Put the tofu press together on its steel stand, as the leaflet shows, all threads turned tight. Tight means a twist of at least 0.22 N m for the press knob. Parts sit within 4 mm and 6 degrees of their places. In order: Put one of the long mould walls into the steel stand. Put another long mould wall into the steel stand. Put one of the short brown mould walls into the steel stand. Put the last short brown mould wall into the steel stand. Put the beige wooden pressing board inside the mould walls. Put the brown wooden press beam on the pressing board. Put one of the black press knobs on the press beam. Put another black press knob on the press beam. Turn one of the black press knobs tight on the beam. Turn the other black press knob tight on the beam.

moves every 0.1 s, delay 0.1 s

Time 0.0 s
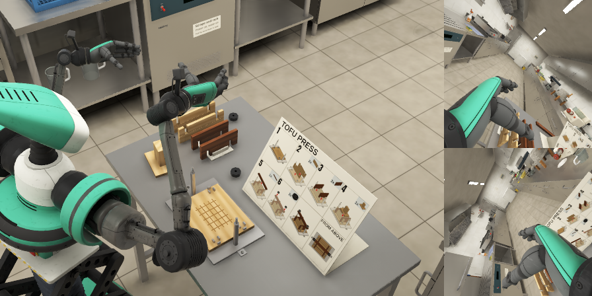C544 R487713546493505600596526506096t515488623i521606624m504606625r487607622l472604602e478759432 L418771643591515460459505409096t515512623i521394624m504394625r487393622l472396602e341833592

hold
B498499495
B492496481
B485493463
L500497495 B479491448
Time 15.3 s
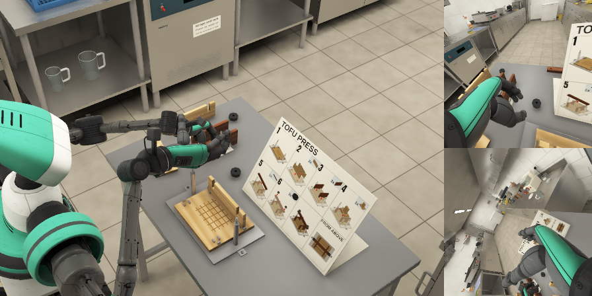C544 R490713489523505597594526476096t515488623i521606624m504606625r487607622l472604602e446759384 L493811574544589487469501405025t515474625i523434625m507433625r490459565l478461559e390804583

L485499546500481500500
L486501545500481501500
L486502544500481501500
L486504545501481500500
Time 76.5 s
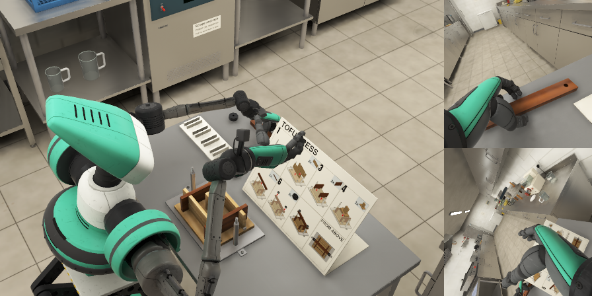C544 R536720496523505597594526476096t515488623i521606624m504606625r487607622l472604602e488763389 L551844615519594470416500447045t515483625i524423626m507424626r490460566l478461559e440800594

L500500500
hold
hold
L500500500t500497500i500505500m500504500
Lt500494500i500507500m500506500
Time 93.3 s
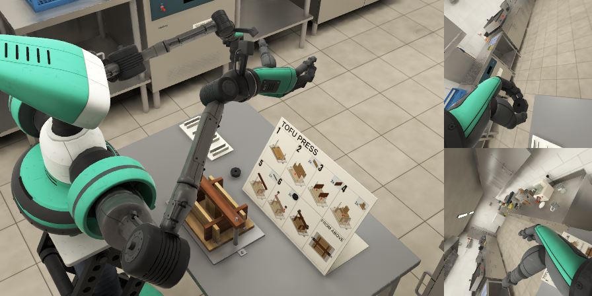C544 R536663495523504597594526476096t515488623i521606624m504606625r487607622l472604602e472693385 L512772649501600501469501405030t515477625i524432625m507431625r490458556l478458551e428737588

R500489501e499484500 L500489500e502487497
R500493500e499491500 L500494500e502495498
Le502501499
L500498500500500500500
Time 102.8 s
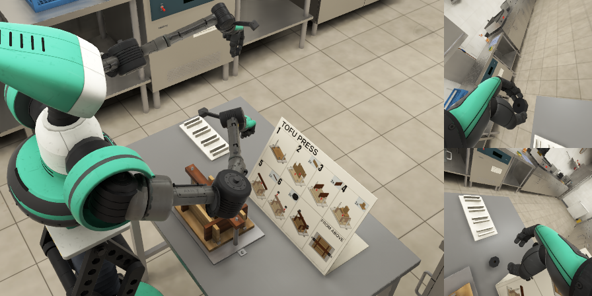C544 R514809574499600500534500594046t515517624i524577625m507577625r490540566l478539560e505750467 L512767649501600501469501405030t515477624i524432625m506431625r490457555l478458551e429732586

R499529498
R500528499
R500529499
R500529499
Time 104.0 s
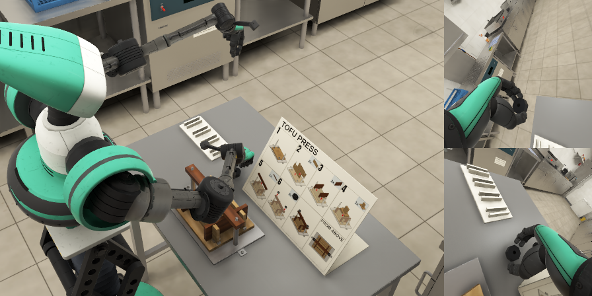C544 R513843573498600499534501594046t515517624i524577625m507577625r490540566l478539560e493762473 L512766649500600501469501405030t515477624i524432625m506431625r490457555l478458551e429732586

R500502500
hold
hold
Rt500505500i500495500m500495500
R500500500
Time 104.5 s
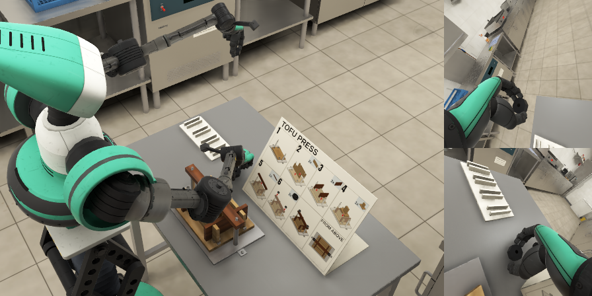C544 R513845573498600499534501594046t515517624i524577625m507577625r490540566l478539560e492763474 L512766649501600501469501405030t515477624i524432625m506431625r490457555l478458551e429732586

Rt500505500i500495500m500495500
Rt500504500i500496500m500495500
Rt500504500i500496500m500495500
Rt500504500i500496500m500495500 L499500498
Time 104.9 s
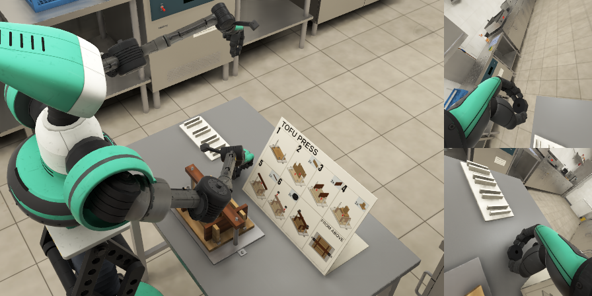C544 R514845573498600499534501594036t515521624i524572625m506572625r490540566l478539560e492763474 L512767649501600501469501405030t515477624i524432625m506431625r490457555l478458551e429732586

Rt500501500i501500500m500499500 L497503490500499500500
Rt500508498i500498499m500497498r500500499l501500499 L493507481500498500500
Rt501515496i499494498m500494497r500500497l501500497 L488511471499497500500
Rt501519495i498491498m499491497 L485514463499496500500t500486497i499507498
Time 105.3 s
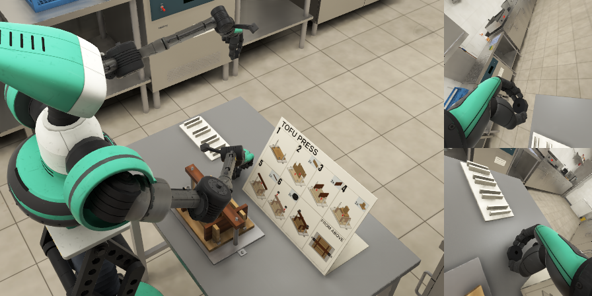C544 R514845573498600499534501594032t515523625i524570625m507569626r490540566l479539560e492763474 L511768645501600501471501404030t515477624i524432625m506431625r490457555l478458551e426736588

R499494499500499500500r500500497l501500497e506495498 L484516457500495501500t501484496i499508498m500508497
R499488497500498500500t502517496i499491498m500491497r500500497l501500497 L484517454500494501500t501482496m500509497
R500483494500495500500m500491497r500500497 L484518453499494501500i499508498
R501482491500491500500r500500497l500500498 L483518453499495500500
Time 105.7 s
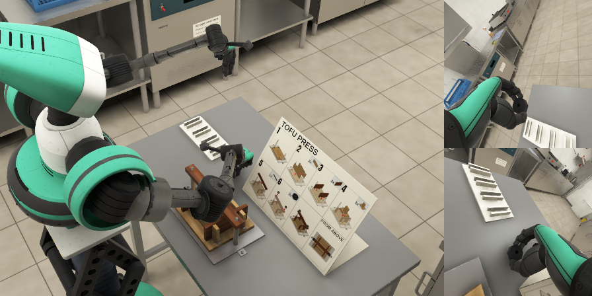C544 R513843573498600499533501594029t515525624i523570625m506568625r490540562l479539556e494761472 L505775628501600501477501403030t515477624i524432625m506432625r490457555l478458551e417749590

R500482488500487500500r500500497l500500498 L483518452499495500500
R500482485500484500500 L483518453499494501500
R500484483500482500500r500501498l500501498 L483518453499494501500e493517492
R500485483500482500500 L484517454499495501500
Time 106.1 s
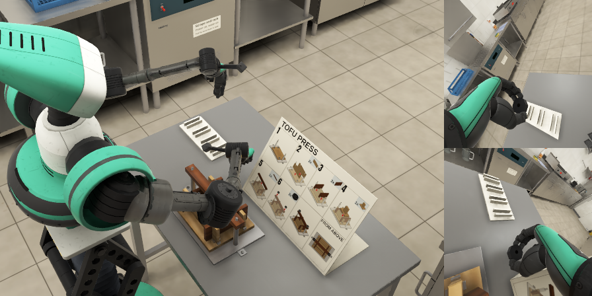C544 R513835568499600499516501599029t515525624i524569625m506568625r490540559l479539553e500758465 L498782608501600501485501401030t515477624i524432625m506432625r490457555l478458551e411759587

R500486484500483500500 L485516457499495501500
R500487485500484501500r500501499l500501499 L487515459499495501500e498506496
R500487485500484501500 L487515458500496500500e500479516
R499486484500483500500 L485516457500495500500e505461525
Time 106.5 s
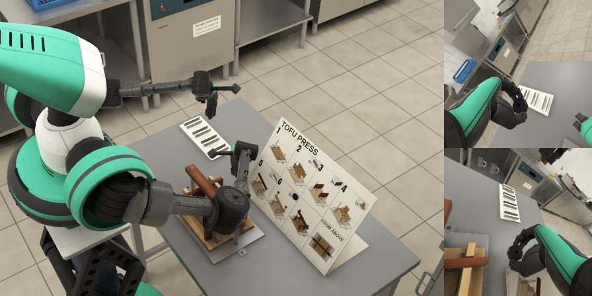C544 R513829561499600499490501600029t515525624i524569625m506568625r490541558l479541552e504756459 L491789590501600501493501400030t515477624i524432625m506432625r490457555l478458551e409765584

R500485483500482500500r499501499l500501499 L482518456499494501500e511461519
R500485482500481500500 L482518454499494501500e517468508
R500485482500481500500 L483517455499495501500e521475500
R500485482500481500500r500502499 L484516456499495501500e523481495
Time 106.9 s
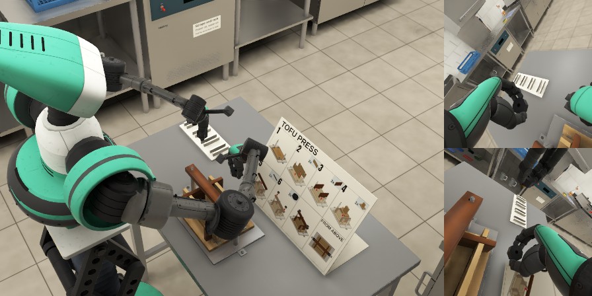C544 R513823554499600500465500594029t515525624i524569625m506568625r490542556l478542551e506754454 L485797571501600501500501400030t515476624i524432625m506432625r490457555l478458551e413750591

R500487481499481500500 L485515461499495501500e522488491
R500489480499482500500 L488512468499496501500e519492490
R499489480500482500500 L492508478499497501500e514494492
R499490479500481500500 L495505487e509495495
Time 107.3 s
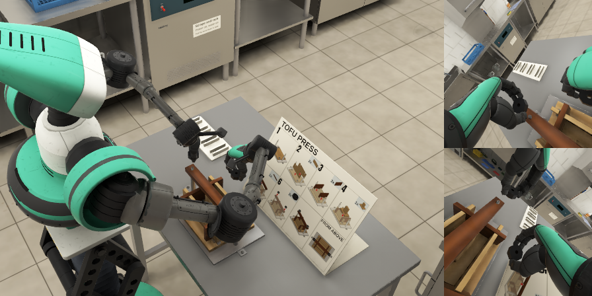C544 R513817546500600500440500580029t515525624i524569625m506568625r490543556l478542550e508752450 L478803554501600501507501400030t515476624i524432625m506432625r490457555l478458551e422744588

R500490479499481500500 L498502494e505496498
R500490480499481500500
R500491479499481501500
R500490479500482501500 L500499500
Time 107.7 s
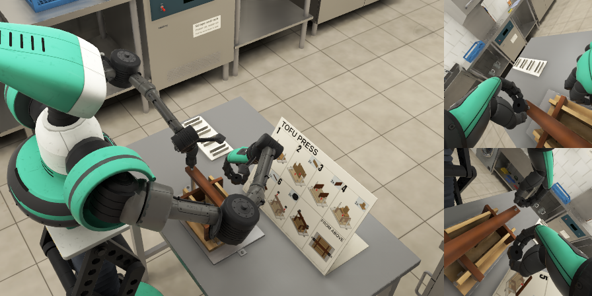C544 R513814538500600500423500563029t515525624i524569625m506568625r490543556l478542550e509750447 L477805551500600501508501400030t515476624i524432625m506432625r490457555l478458551e424743587

R500490479500482500500
R499491479499482500500
R499492479499482500500e503492498
R499493479500482500500e504491497
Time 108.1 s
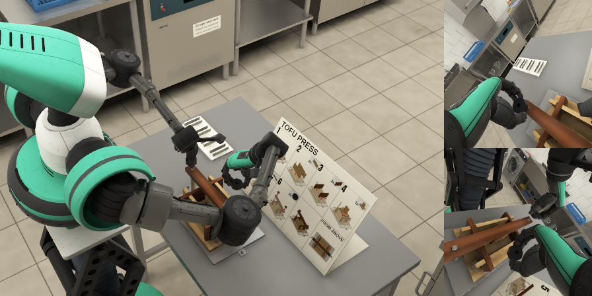C544 R513809528500600500407500537029t515525624i524569625m506568625r490543556l478542550e510748445 L477805551500600500508500400030t515476624i524432625m506432625r490457555l478458551e424743587

R500495479500482500500e503493496
R500498478499482501500e501498496
R500497478499482500500
R500498478500481500500
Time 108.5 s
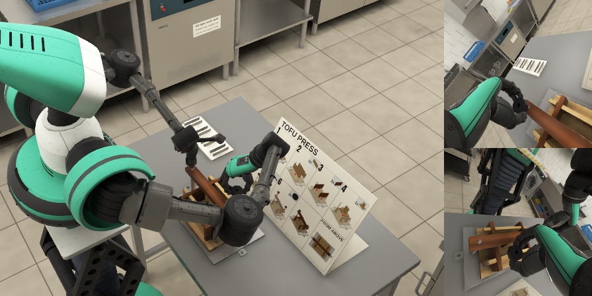C544 R512807518500600500401500511029t515525624i524569625m506568625r490543556l478542550e511745443 L477805551500600500508500400030t515476624i524432625m506432625r490457555l478458551e424743587

R500498477500481500500
R499499477499482500500
R499499478499482500500
R499499478499482501500
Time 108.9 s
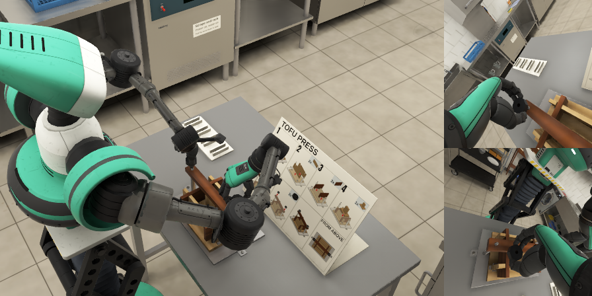C544 R512806509500600500401500483029t515525624i524569625m506568625r490543556l478542550e511744440 L477805551500600500508500400030t515476624i524432625m506432625r490457555l478458551e424743587

R500499480499484500500
R500499484500487500500
R500499488500490500500
R500499493500494500500
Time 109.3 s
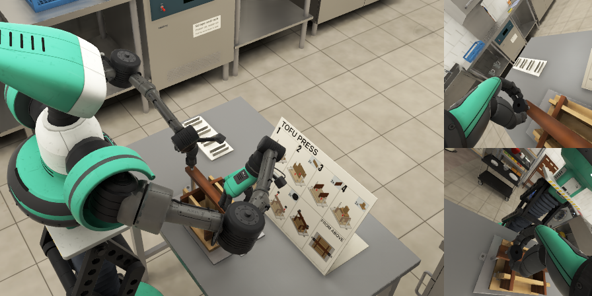C544 R512806500500600500408500460029t515525624i524569625m506568625r490543556l478542550e511743436 L477805551500600500508500400030t515476624i524432625m506432625r490457555l478458551e424743587

R499499497
R499500499499499500500
hold
hold
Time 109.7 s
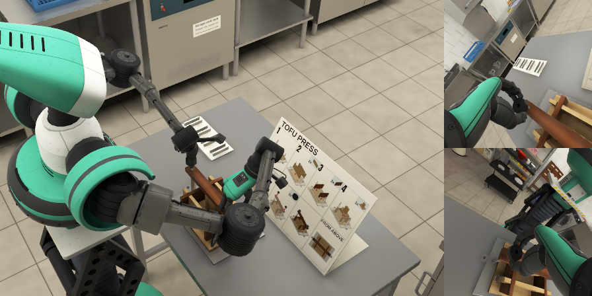C544 R512806498500600500411500455029t515525624i524569625m506568625r490543556l478542550e511743436 L477805551500600500508500400030t515476624i524432625m506432625r490457555l478458551e424743587

hold
R500502500 L500503500t502482496
R500504500 L501506500e503496499
R500506501 L502508501e504494499
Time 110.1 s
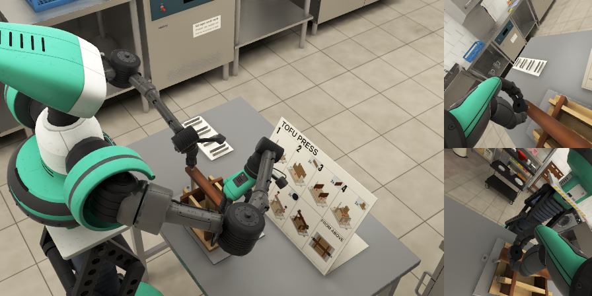C544 R512807498500600500411499455029t515525624i524569625m506568625r490543556l478542550e511743436 L477806551500600500508500400030t515476624i524432625m506432625r490457555l478458551e424743587

R500507501 L502508501t501488497i499506498m500506498e504495498
R499507500 L501507500e503498498
R499505500 L500506500
R500504500 L500505500
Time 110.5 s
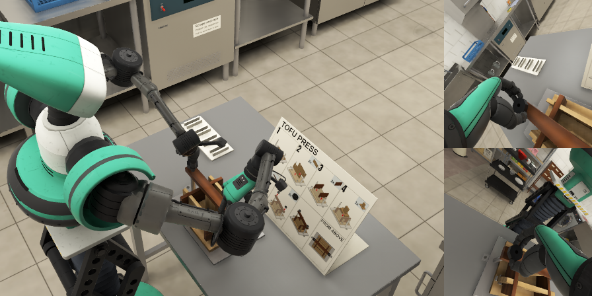C544 R512810498500600499411499455029t515525624i524569625m506568625r490543556l478542550e511744437 L478809551500600500508500400030t515477624i524432625m506432625r490457555l478458551e426741586

R500503500i498490498m500492498 L500503500
R500502500
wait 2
L500501500
R500501500500502500500 L500501500500501500500
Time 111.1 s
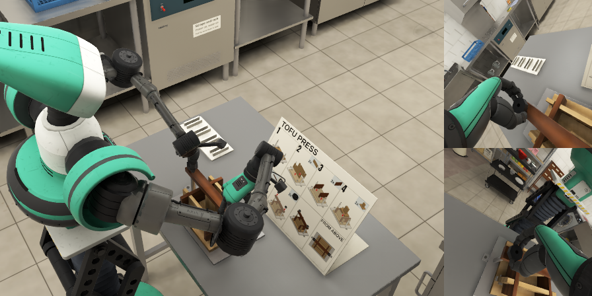C544 R512811498500600499411499455029t515525624i523570625m506568625r490543556l478542550e511745437 L478810551500600500508500400030t515477624i524432625m506432625r490457555l478458551e426742586

R500501500500510500500t502518495 L500501500500509500500
R501502500501521500500e500499488 L500501500500521500500t500484497i499507499m500507498
R501502500501536500500 L500501500500536500500t500483496i499508498m500508497
R501502500500549500500 L501501499500549500500t500481495i499509498m500509497e480476521
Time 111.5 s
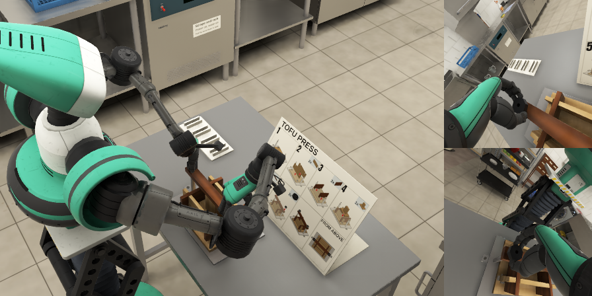C544 R512811499500600500405499468029t515525624i523569625m506568625r490543556l478542550e511745434 L478810551500600500494500400030t516477624i524432625m506432625r490457555l478458551e424740588

R501502500500556500500 L500501499500555500500
R502502500500557500500 L500501499500557500500e466474524
R502501500501557500500 L500501499500557500500
R502501500501557500500e484485455 L500501499499556500500e463475518
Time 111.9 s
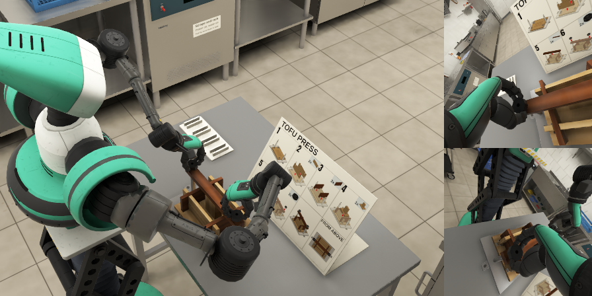C544 R512811499500600499409500542029t515525624i523569625m506568625r490543556l478542550e507744417 L478810551500600501427501432029t515476624i524433625m506432625r490457555l478458551e413730598

R502501500501554500500 L499501499499554500500
R502502499501551500500 L499501499499551500500
R502501500501542500500e490492482 L499501499499542500500e495472501
R501501500501532500500 L500501500499531500500
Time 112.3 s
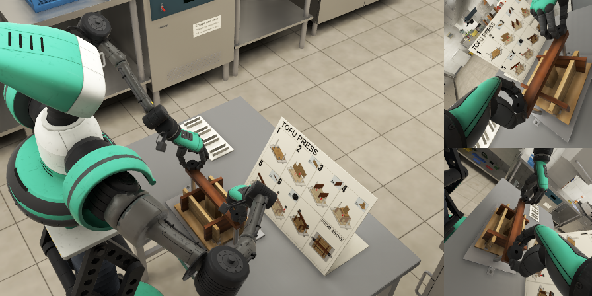C544 R513811498500600499466501594028t515525624i523569625m506568625r490543556l478542550e501738401 L478810550500600501400500504029t515476624i524433625m506431625r490457555l478458551e401720603

R501501500501526500500 L500501499499525500500
R501501500500525500500 L499501499499524501500
R501501500500524500500 L499502500500523501500e525469484
R501501500501518500500 L499502500500517501500e517483489
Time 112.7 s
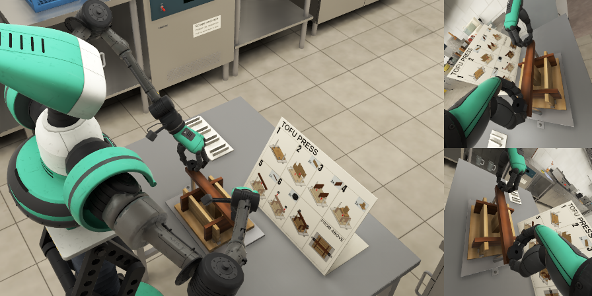C544 R513811498499600499508501600028t515524624i523569625m506567625r490543556l478542550e498736396 L478810550500600500411500545028t514476624i524433625m506431625r490457555l478458551e406706600

R501501500501512500500 L500501500500511500500e507496496
R501501500500510500500 L501501501500509500500
R501501501500509500500 L500501500500509500500e491516508
R501501501500509500500 L500501499499509501500e489519509
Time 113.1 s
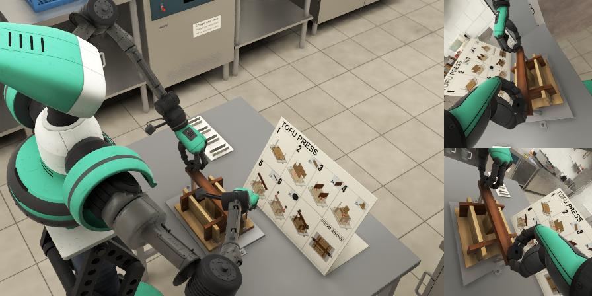C544 R513811498499600500528500596028t515525624i523569625m506567625r490543556l478542550e497735395 L478810550501600501421500562028t515476624i524433625m506431625r490457555l478458551e409703598

R501501500500509500500 L500501499500509501500
R501501500500509500500 L500501499500510500500
R501501500500509500500 L500501499500510500500
R501501500500509500500 L500500499499509500500e489522506
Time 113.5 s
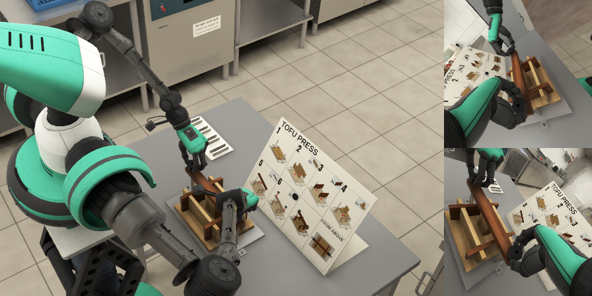C544 R513811498499600500540500591028t515524624i523569625m506567625r490543556l478542550e497736395 L478810551501600501430500572028t515476624i524434625m506432625r490457555l478458551e405711601

R501501500500509500500 L500500499499509500500
R501501501500509500500 L500501499500509501500
R501501501500509500500 L500500499500509501500e497514501
R501501500499515500500 L500500499500514500500
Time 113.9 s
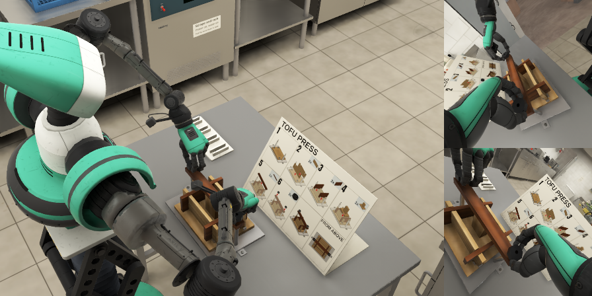C544 R513811498499600500552500585028t514524624i523568625m506567625r490543556l478542550e497737395 L477810551501600501440500580028t515476624i524434625m506432625r490457555l478458551e402718603

R501501500499532500500t504519495 L500501500500532500500
R501501500500548500500 L500500500500548500500
R502501499500556499500 L500500500499555500500t501483496i498506498m500508497
R502501499500557499500 L500500500499557500500t501481495i498507498m500509497e541512480
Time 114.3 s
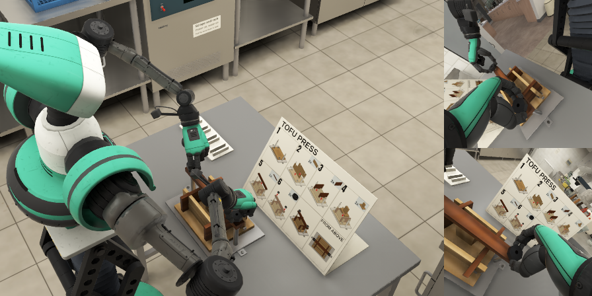C544 R513811498499600500583501556028t514524624i523568625m506567625r490543556l478542550e498744400 L477810551501600501479499598028t515476624i524434625m506432625r490457555l478458551e405727601

R501501500499557500500 L500500500500557501500
R501500500499554500500e502535549 L500500500501553501500e541502474
R501500499499543500500 L500500500501542501500
R501500499499529499500e506505528 L500500499500529500500
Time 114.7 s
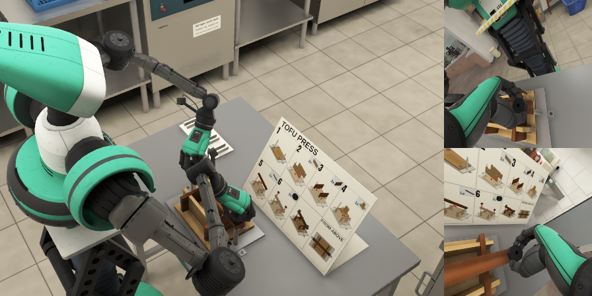C544 R512811498499600501598501479028t514523624i523568625m506566625r490543556l478542550e500759418 L477810551501600500556499583029t516476624i524434625m506432625r490457555l478458551e422731592

R501500499499515499500 L500500499500515500500
hold
Lt498481495
hold
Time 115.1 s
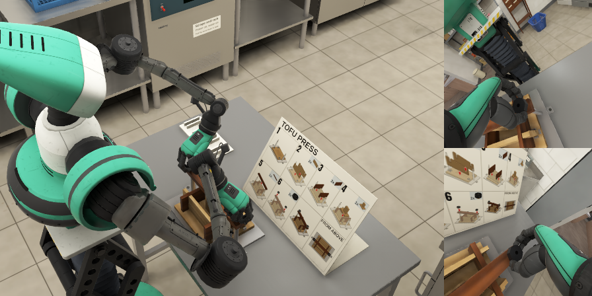C544 R512811498500600500589500454028t514523624i523568625m506566625r490543556l478542550e501761425 L477810551501600500576500565028t516476624i524434625m506433625r490457555l478458551e427731588

Rt503514497i499495498m500496498 Lt499487497i499505499m500505498
R501500500500499500500t501503500i500499500m500499500 L500500499501499500500t500497500i500501500m500501500
R501500500500498500500t500499500i500501500m500501500 L501500499501497500500t500501500i500499500m500499500
R501499500500496500500t500499500i500501500m500501500 L501499500501495500500t500501500i500498500m500498500
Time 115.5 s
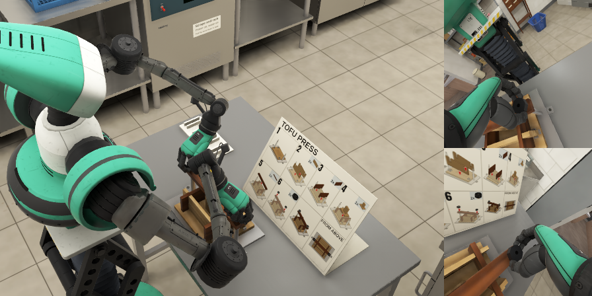C544 R512811498499600500589501454029t514523624i523568625m506566625r490543556l478542550e501761425 L477810551501600500576500565029t516477624i524433625m506432625r490457555l478458551e427731588

R500499500500492500500t500498500i500502500m500502500 L501499500500491500500t500501500i500498500m500498500
R500499501500485500500t500498500i500503500m500503500e504489489 L502499501500485500500t500502500i500498500m500498500e492498507
R500499501500475500500t500494500i500506500m500509500r500499502l500499501 L501499501500475500500t500505500i500493500m500494500r500501502l500501501
R500499500500461500500t501496500m500510500r500496504l501498505 L500499501501461500500t499504500i499492500r500502506l501503503
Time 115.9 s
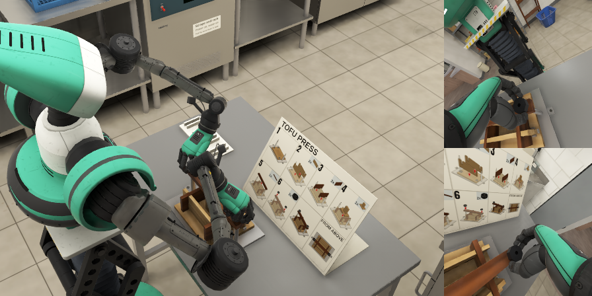C544 R512811498499600500594501466035t514520624i523571625m506569625r490543556l478542550e502759422 L478810551500600500566500575035t516479625i524430625m506430625r490457555l478458551e425731590

R499499500500450500500t501498500m500506500r500499505l500499504 L500499500500451500500r500501504l500501504e463496523
R498499500500446500500i501502500m500501500r500499503l501499506 L499500500500446500500i500498500m501498500r500503504l500501503
R498499500501446500500r500501504 L499500500500446500500t499500500r500501505l501501505e458490520
R498499499501448500500l501499504 L499500500500448499500
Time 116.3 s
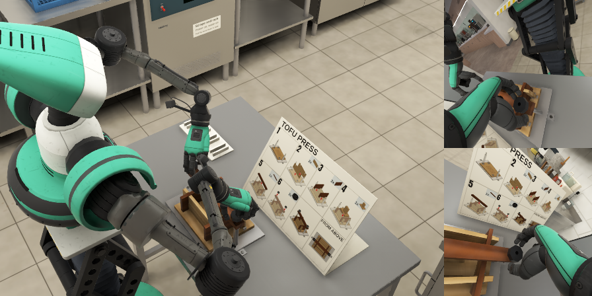C544 R512811498499600499595501531045t514517624i523576625m506578625r490541561l478540555e501747407 L478810551500600501506499600045t516483625i523423625m506424625r490459560l478460554e411729599

R499499499501452500500r500500503 L499500500500452499500i500501500r500499503l501500504e472479511
R501499500501463500500r500500502 L500499500500462499500r500500502l500500502
R502499500501473501500e497493494 L500499500500473500500e498475501
R501499499501479501500r500499501e500489497 L500500499500479500500r500500501
